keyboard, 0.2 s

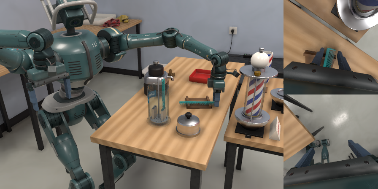R -319 415 847, 0 100 0, -72 0 -69, 110. L 324 617 1182, -1 100 1, -10 0 -100, 43. Base. Camera 644, -2 43 90, 100 4 0

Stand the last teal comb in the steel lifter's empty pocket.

L> f6
